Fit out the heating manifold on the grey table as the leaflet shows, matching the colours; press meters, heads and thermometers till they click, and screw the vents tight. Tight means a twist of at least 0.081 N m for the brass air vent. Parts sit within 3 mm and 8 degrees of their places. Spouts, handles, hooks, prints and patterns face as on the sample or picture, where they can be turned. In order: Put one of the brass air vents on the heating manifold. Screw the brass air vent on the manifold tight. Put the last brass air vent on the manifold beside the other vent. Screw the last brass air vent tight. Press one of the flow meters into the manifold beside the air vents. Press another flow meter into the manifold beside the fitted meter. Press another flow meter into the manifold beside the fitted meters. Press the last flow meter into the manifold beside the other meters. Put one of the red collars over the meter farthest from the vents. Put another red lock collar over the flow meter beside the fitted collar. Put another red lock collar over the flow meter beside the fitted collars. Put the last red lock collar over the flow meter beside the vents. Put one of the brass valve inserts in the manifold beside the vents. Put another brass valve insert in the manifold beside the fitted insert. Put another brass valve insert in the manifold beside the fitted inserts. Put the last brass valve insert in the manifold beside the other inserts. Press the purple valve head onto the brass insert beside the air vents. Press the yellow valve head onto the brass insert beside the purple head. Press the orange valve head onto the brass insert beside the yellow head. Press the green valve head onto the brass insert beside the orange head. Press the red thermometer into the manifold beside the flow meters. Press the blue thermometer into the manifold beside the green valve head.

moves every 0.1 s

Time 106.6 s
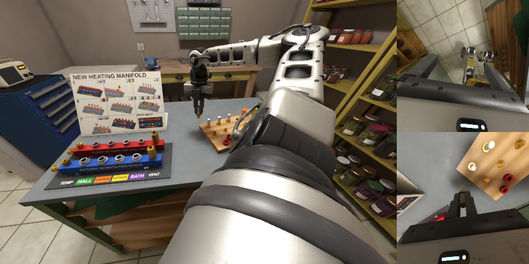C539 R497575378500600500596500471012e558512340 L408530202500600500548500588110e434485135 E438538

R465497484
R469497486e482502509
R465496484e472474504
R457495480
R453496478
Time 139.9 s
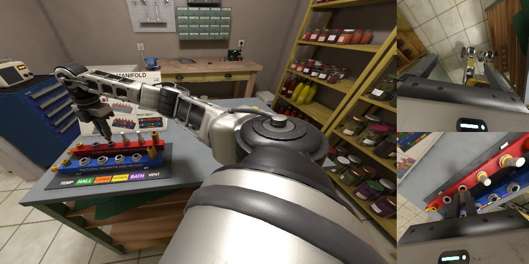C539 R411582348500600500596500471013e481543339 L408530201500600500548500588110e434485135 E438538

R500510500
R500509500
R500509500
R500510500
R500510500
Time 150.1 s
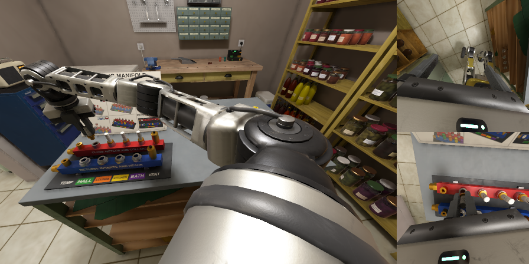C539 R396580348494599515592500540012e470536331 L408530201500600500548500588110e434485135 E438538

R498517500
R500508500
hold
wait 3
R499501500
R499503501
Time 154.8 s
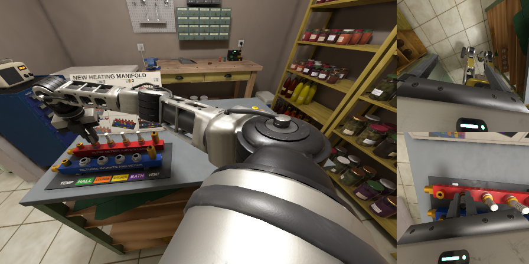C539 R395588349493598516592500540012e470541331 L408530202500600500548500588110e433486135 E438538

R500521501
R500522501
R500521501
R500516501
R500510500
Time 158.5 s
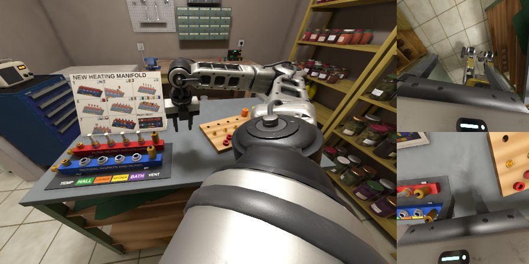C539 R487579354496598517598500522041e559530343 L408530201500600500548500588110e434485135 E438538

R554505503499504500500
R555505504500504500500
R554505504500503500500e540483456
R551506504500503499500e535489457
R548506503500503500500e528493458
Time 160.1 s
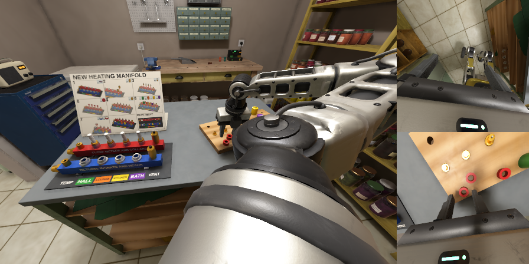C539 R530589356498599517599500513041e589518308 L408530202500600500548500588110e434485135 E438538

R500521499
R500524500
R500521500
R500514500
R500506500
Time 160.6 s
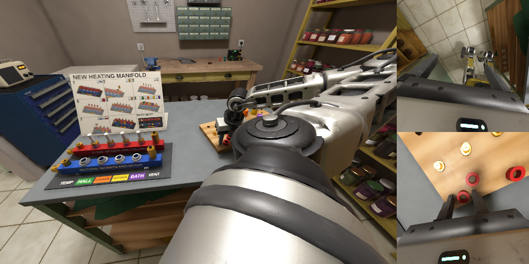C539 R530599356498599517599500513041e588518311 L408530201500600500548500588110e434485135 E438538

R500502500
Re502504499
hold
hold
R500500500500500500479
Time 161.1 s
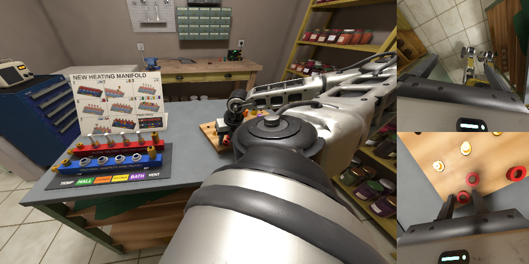C539 R530600356498599517599500513041e588520311 L408530202500600500548500588110e434485135 E438538

hold
hold
hold
R500498500
R500492500500500500491
R500483500
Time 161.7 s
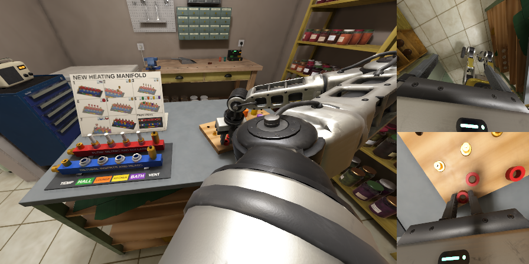C539 R530598356498599517599500513026e588519310 L408530201500600500548500588110e434485135 E438538

R500470500
R497462500
R485464498
R472471498500499500500e491504519
R459482497500497500500
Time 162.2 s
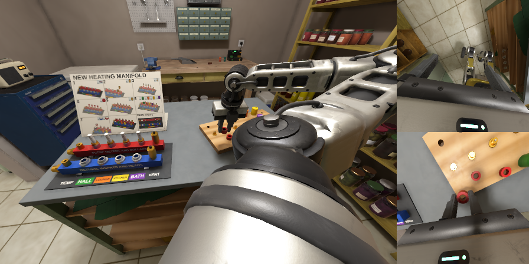C539 R523581355498598517599500514026e587518311 L408530201500600500548500588110e434485135 E438538

R451491497500497500500
R448495496499497500500
R446497496499497500500
R445497496500497501500
R446497496501497501500
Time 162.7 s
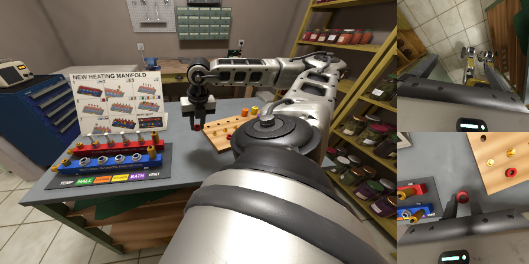C539 R495577353497599516598500519026e568525336 L408530201500600500548500588110e434485135 E438538

R446497496500496500500
R445497496500496500500
R445497496500497500500
R445497496501497501500e442517516
R445497496500496501500
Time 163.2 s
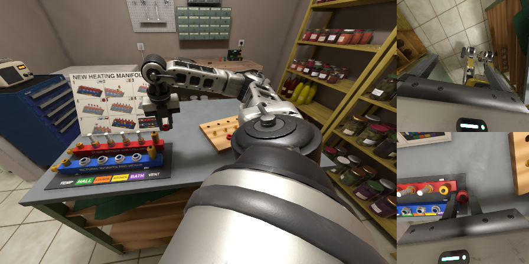C539 R465576352496599516597500525026e537538351 L408530201500600500548500588110e434485135 E438538

R446496496500496500500
R446497495500497500500
R445497495501497501500
R446497495501496501500e450495493
R446497496500496500500e450490489
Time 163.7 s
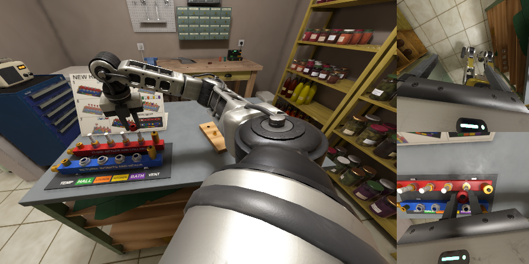C539 R439574350495599516595500531026e507540350 L408530201500600500548500588110e434485135 E438538

R446496497500497501500e450492485
R446497496500497501500e451492481
R448498497501496501500
R451498497501496501500
R456502497
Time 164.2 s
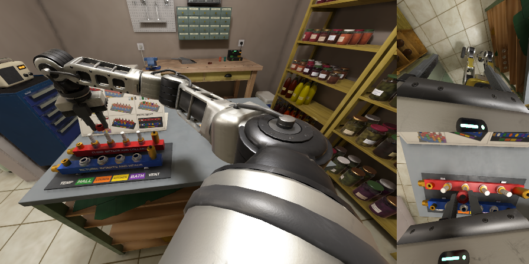C539 R407572348494599515593499537026e480535339 L408530201500600500548500588110e434485135 E438538

R464506498500498501500
R477509499
R489509501
R497507501
hold
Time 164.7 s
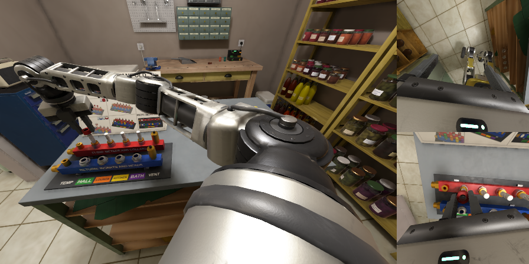C539 R396576347493599515592500539026e470534331 L408530201500600500548500588110e434485135 E438538

hold
hold
hold
R500502500
R500503500
R500506500
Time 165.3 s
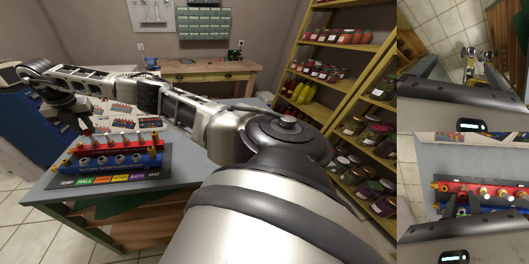C539 R396577347493599515592500539026e471535331 L408530202500600500548500588110e434485135 E438538

R500509500
R500511500
R500512500
R500513500
R500513500
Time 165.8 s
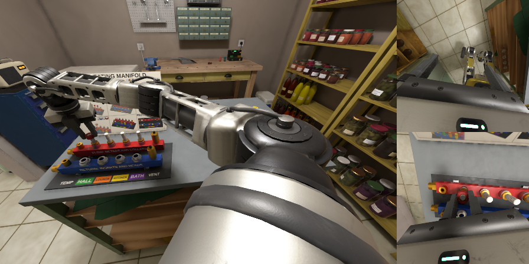C539 R396582347493599516592500539026e471537332 L408530202500600500548500588110e434485135 E438538

R500509500
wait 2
R500503500
hold
R500506500
R500510500
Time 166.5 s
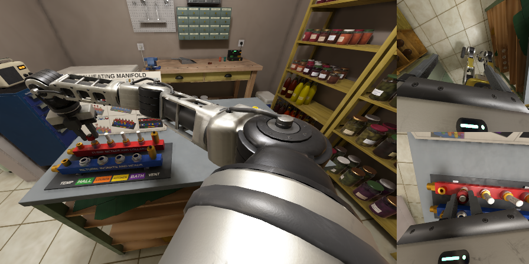C539 R396584347493599515592500539026e471538332 L408530202500600500548500588110e434485135 E438538

R500513501
R500513501
R500512501
R500510501
R500507501
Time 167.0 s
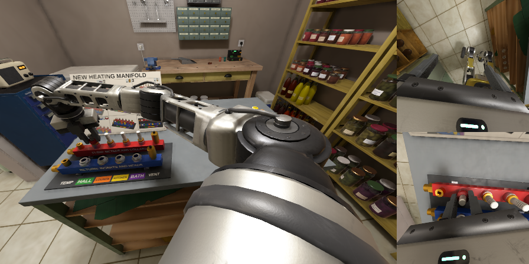C539 R396588347493599516592501539026e471540332 L408530202500600500548500588110e433485135 E438538

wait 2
R500512501
R500517501
R499522502
R499526502
hold
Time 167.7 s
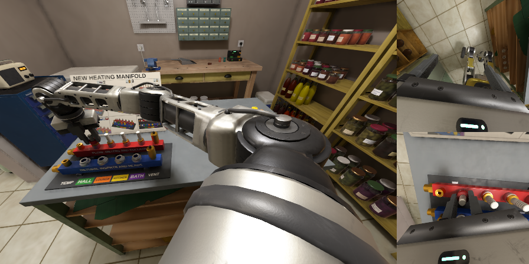C539 R395588348492598516592501539026e470541332 L408530202500600500548500588110e433486136 E438538

hold
hold
R500519502
R500513501
R500507501
R500502500499500499510
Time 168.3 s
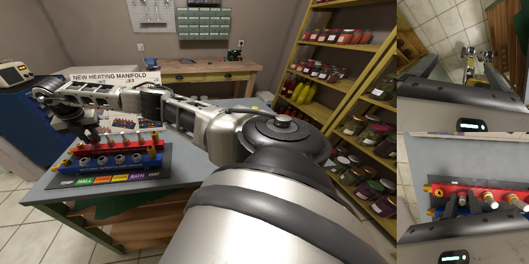C539 R396588347493598516592501539026e471540332 L408530202500600500548500588110e433485135 E438538

R500500500500500499509
hold
hold
R500499500
R499496501
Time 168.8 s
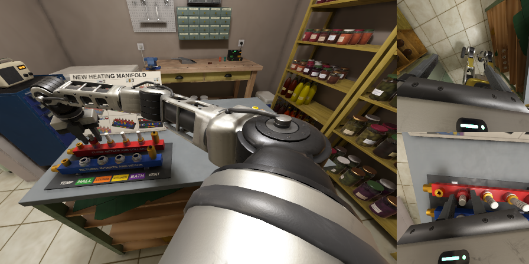C539 R396588347493598516592500539035e471540332 L408530202500600500548500588110e434485135 E438538

R499491502
R499490502
R499492502
R499496502
hold
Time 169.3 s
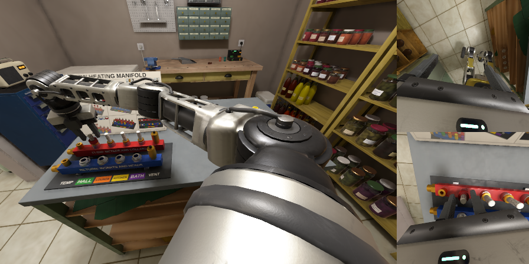C539 R396584348493598516592500539035e470538331 L408530202500600500548500588110e434485135 E438538

hold
R500500500500500500474
hold
hold
R500500500500500500495
hold
R500500500500500500495
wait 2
R500499500
R500497500
hold
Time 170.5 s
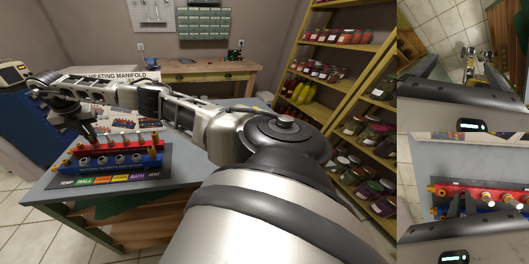C539 R396584348493599516592500539012e471538331 L408530201500600500548500588110e434485135 E438538

hold
R500499500
R500500500500500500512
hold
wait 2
R500500500
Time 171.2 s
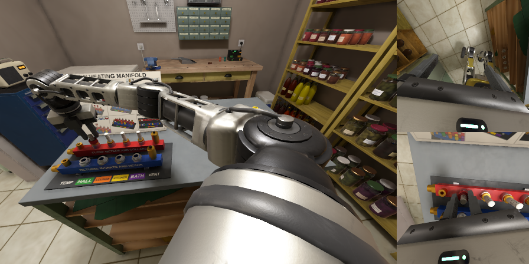C539 R396584348493599516592500539024e470538331 L408530202500600500548500588110e434485135 E438538

R500492500
R501483500
R504475500
R510472501499500500517
R525479503
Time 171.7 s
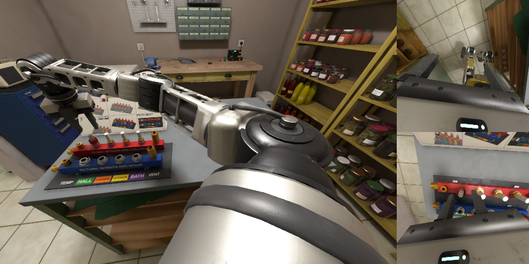C539 R398574349493599515592500539039e472534332 L408530202500600500548500588110e434485135 E438538

R539490505499500499500
R549500507498500499500
R553504507498500499500
R556506507498500499500
R556506507497500499500
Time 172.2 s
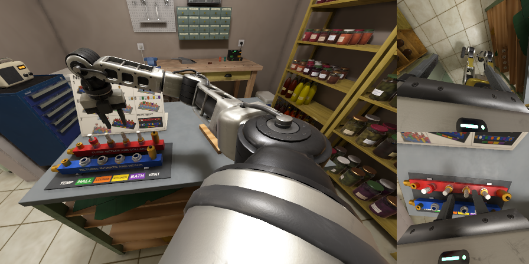C539 R423572352494599513592500539041e496537347 L408530201500600500548500588110e434485135 E438538

R556506507497500498500
R555506507
R555506507498500499500
R556506507497500499500
R556506507
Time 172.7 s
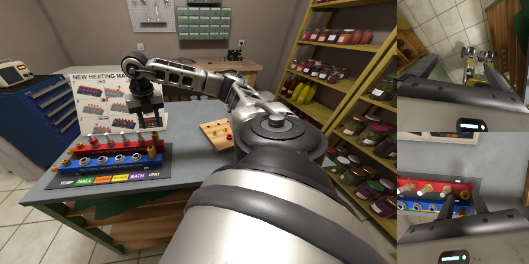C539 R453575355495599509592501539041e526538352 L408530201500600500548500588110e434485135 E438538

R555506507498500498500
R555505507498500498500
R555505507498500499500
R555505507498500499500
R555505507498500499500
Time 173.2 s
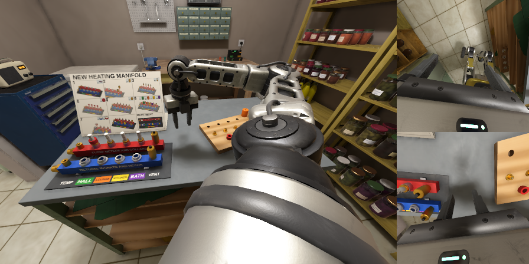C539 R487579359497600506592500539041e556531344 L408530201500600500548500588110e434485135 E438538

R554505507498500499500
R554505507498500499500e540483469
R555506507498500499500e535488468
R555505508498500499500
R552505507498500499500
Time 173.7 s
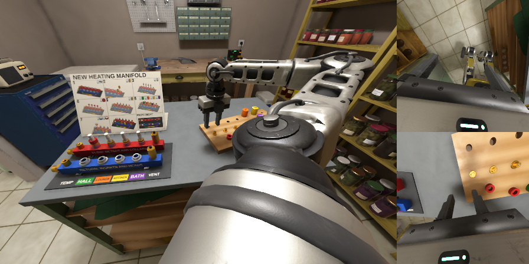C539 R516581363498600502592501540041e578523327 L408530202500600500548500588110e434485135 E438538

R549506506
R543509506499500499500
R536511505499500499500
R522512503499500499500
R510511501
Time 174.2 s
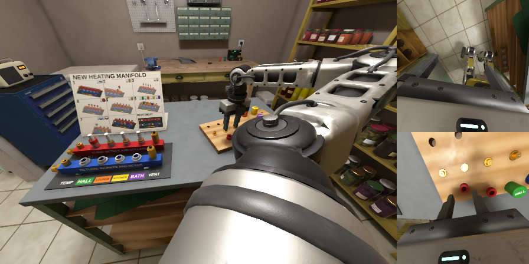C539 R535587365499600500592501540041e585519315 L408530201500600500548500588110e434485135 E438538

R503506501
hold
R500500500
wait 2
R499506500e500503501
R499514500e499504503
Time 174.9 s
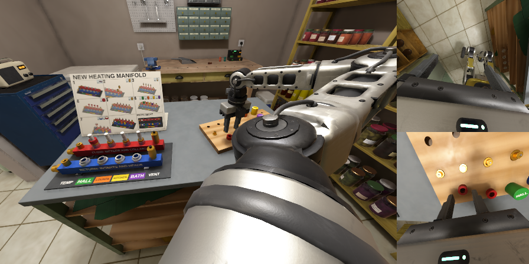C539 R535590365500600500592500540041e585519315 L408530201500600500548500588110e434485135 E438538

R500521500e498505505
R500524500
R500520500
R500514500
R500507499
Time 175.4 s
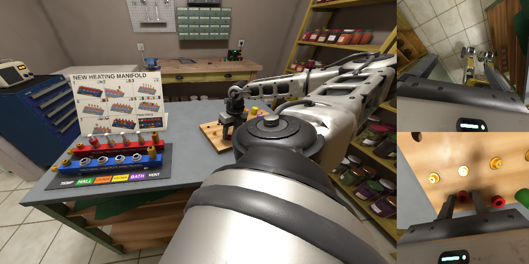C539 R535600365500600500592500540041e584521318 L408530202500600500548500588110e434486135 E438538

hold
hold
R500500500500500499479
hold
hold
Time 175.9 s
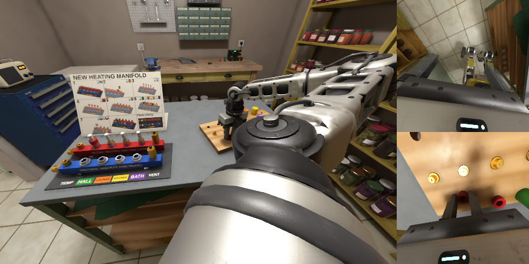C539 R535600365501600500592499539026e584521318 L408530202500600500548500588110e434486135 E438538

hold
R500498500
R500491500500500501492
R500482500
R499471500500500500500
R495464499e502499496
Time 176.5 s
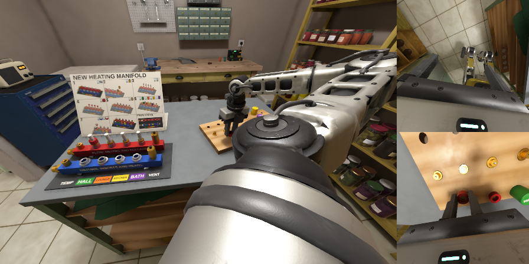C539 R535593365500600500592500540026e585520316 L408530201500600500548500588110e434486135 E438538

R483467497
R469476496
R457486494
R450492493
R447496493
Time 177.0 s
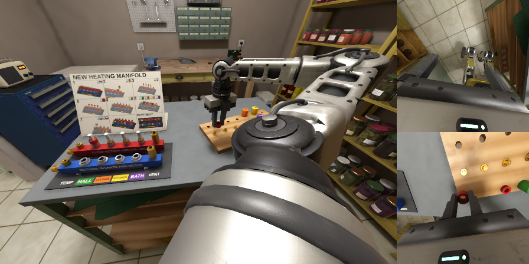C539 R517580362500600500592500540026e579521325 L408530202500600500548500588110e434485135 E438538

R446497493
R446497492
R446497492
R446497492
R445497492
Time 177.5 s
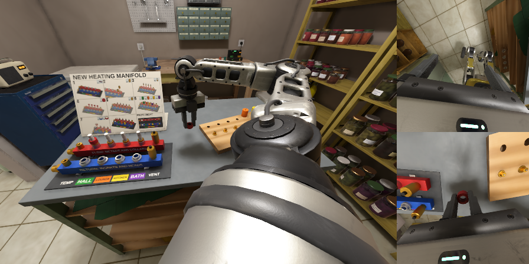C539 R487579358500600500592500539024e557530343 L408530202500600500548500588110e434485135 E438538

R445496493
R446496493e446515517
R446496492e446512511
R446496492e445508507
R446498492e445507502
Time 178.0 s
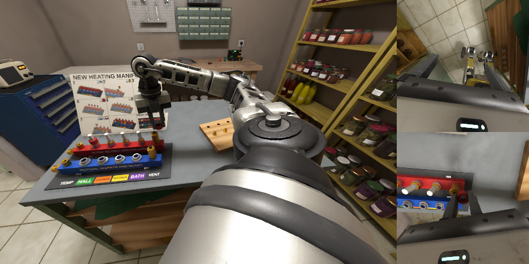C539 R458577355501600500592500539025e527539352 L408530202500600500548500588110e434485135 E438538

R445497492
R445497491
R446497492e448494490
R448497493e452489487
R451497494e455489484
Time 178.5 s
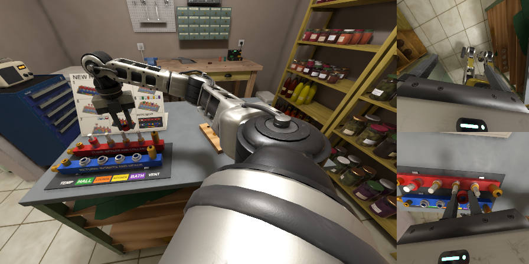C539 R428575351501600500592499539025e498538348 L408530201500600500548500588110e434485135 E438538

R456500494
R462502495
R475504497
R487507499
R495505500
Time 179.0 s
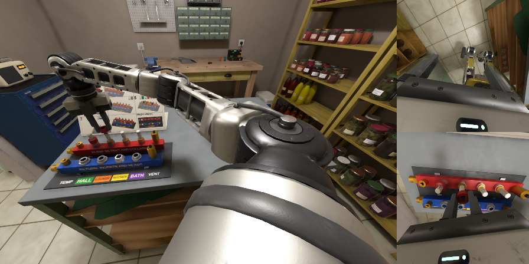C539 R411576348500600500592500539025e481535340 L408529202500600500548500588110e434485135 E438538

hold
hold
hold
hold
R500502501
R500503501
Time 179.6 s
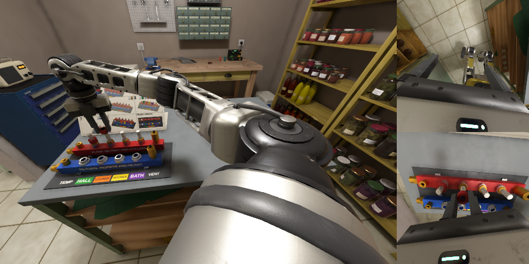C539 R411576348500600500592500540025e481535340 L408529202500600500548500588110e434485135 E438538

R500506500
R500509500
R500511500
R500511500500500500504
R500514500
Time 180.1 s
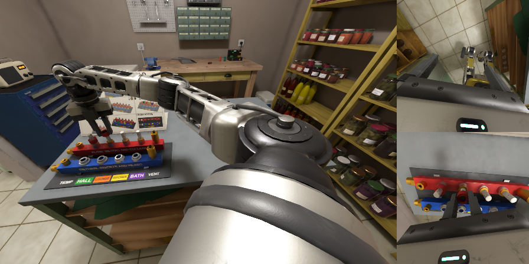C539 R411580349500600501592500539025e481537340 L408529202500600500548500588110e434485135 E438538

R500515500
R500512500
hold
hold
hold
R500508500
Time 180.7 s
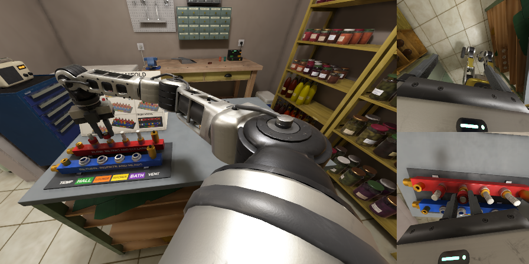C539 R411583349500600500592500539025e482538340 L408529202500600500548500588110e434485135 E438538

R500512500
R500515500
R500516500
R500515500
R500512500
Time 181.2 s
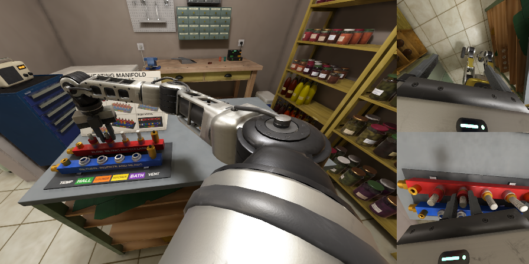C539 R411588349500600500592500539025e482540340 L408529202500600500548500588110e434485135 E438538

R500509500
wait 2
R500504500
R500501500500500500514
R500500500
hold
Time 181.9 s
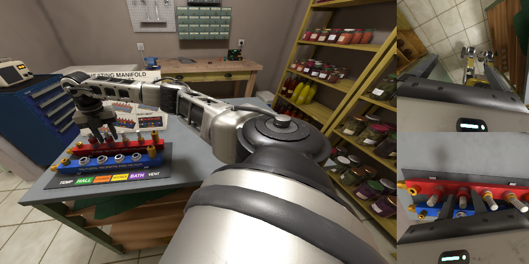C539 R411588349500600500592500539039e482540340 L408529201500600500548500588110e434485135 E438538

hold
R500498500
R500491500
R500483500
R501473500
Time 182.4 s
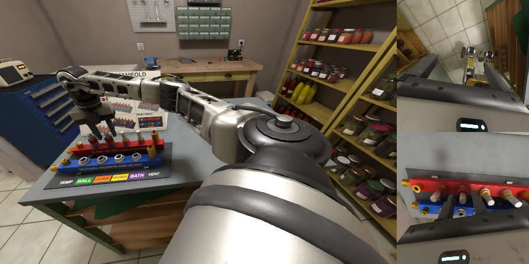C539 R411583349500600500592500539039e482539340 L408529202500600500548500588110e434485135 E438538

R504468500500500500503
R516474502500502500500
R531484504499504500500
R543495506499505499500
R549501506500505499500
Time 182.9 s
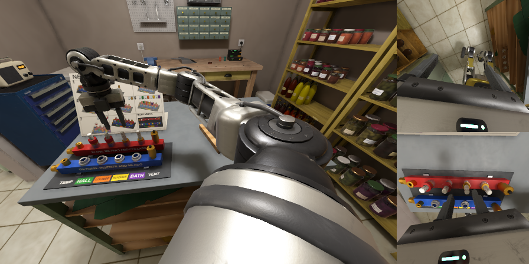C539 R426573350500600500594500534042e493535346 L408529201500600500548500588110e434485135 E438538

R553504507500505500500
R554505507499506500500
R554505507499506500500
R554505506500506499500
R554505507500506499500
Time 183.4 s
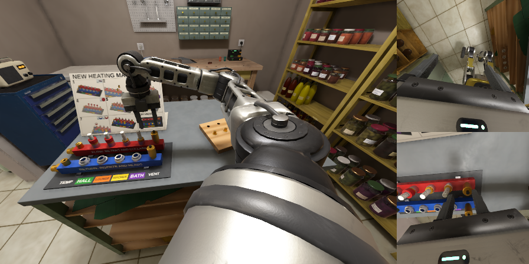C539 R455575354500600501597500523042e522537352 L408529201500600500548500588110e434485135 E438538

R553505507499506500500
R553506507499506500500
R554505507500506499500
R554505507500506499500
R553505507500506500500
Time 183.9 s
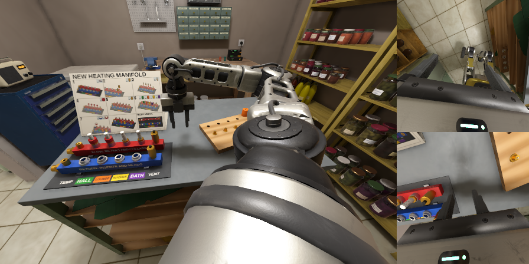C539 R484578357500600500599500512042e552533346 L408529201500600500548500588110e434485135 E438538

R553505507500505500500
R553504507499506500500
R554504507499506499500
R554505507500506499500
R554505507500506500500
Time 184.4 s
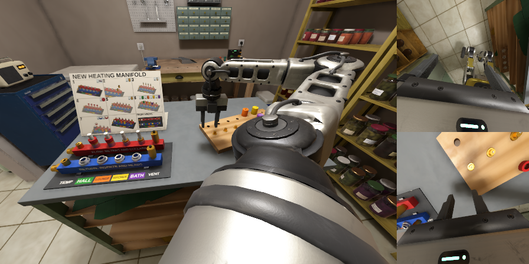C539 R511580360500600500600500502042e576523329 L408529201500600500548500588110e434485135 E438538

R553504506500506500500e528491465
R553504507500506499500e524495467
R553505507500506499500e520497469
R551505507500505500500
R548505506500505500500
